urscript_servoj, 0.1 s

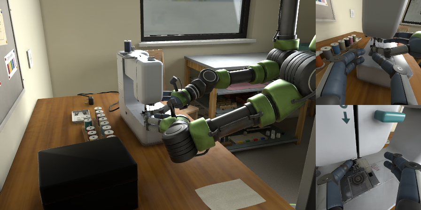R joints -7 -12 98 48 -27 41, 598 -173 105, 92 -24 -31, -20 -96 18, 73, tips 0 -46 146, 12 44 147, -12 44 146. L joints -6 25 43 82 -97 -20, 603 -60 106, 42 -90 -11, -91 -42 0, 16, tips 0 17 145, 12 -16 146, -12 -16 146. Torso joints 629. Base. Camera 721 726 433, -16 -93 -34, -99 17 0
servoj([-0.1149, -0.2063, 1.7154, 0.8443, -0.4634, 0.7132]) # right
rq_move(107) # right
set_thumb([0.000, -0.046, 0.146]) # right
set_index([0.012, 0.044, 0.147]) # right
set_middle([-0.012, 0.044, 0.146]) # right
servoj([-0.1000, 0.4344, 0.7420, 1.4317, -1.6906, -0.3435]) # left
rq_move(222) # left
set_thumb([0.000, 0.017, 0.145]) # left
set_index([0.012, -0.016, 0.146]) # left
set_middle([-0.012, -0.016, 0.146]) # left
set_torso([0.629])
set_base([0.000, 0.000, 0.0000])

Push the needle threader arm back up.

servoj([-0.1226, -0.2049, 1.7159, 0.8264, -0.4602, 0.7306]) # right
rq_move(110) # right
set_thumb([0.000, -0.044, 0.145]) # right
set_index([0.012, 0.045, 0.147]) # right
set_middle([-0.012, 0.045, 0.146]) # right
servoj([-0.1001, 0.4334, 0.7437, 1.4318, -1.6907, -0.3428]) # left
set_thumb([0.000, 0.018, 0.145]) # left
set_base([0.000, 0.000, -0.0001])
